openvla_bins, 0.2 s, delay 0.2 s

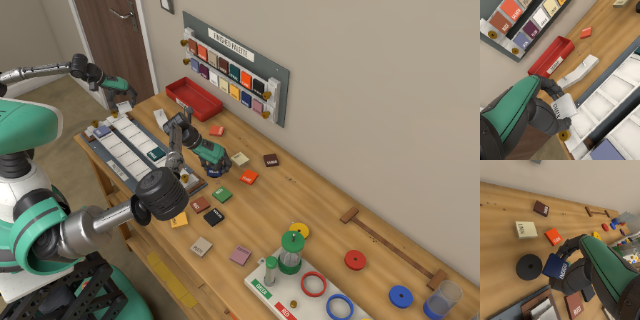R -84 26 1306, 0 69 73, 99 7 -7, 42, tips 15 19 124, 23 75 125, 6 75 125, -10 43 56, -22 42 51. L -436 -204 1466, 1 69 72, -89 34 -31, 42, tips 15 -18 124, 24 -75 125, 6 -75 125, -10 -43 56, -22 -42 51. Base. Camera 1042, -1 -68 -73

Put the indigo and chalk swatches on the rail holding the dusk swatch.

128 128 128 128 128 128 70 128 128 128 128 128 128 128 128 128 128 128 128 128 128 128 128 128 128 128 128 128 70 128 128 128 128 128 128 128 128 128 128 128 128 128 128 128 120 122 128
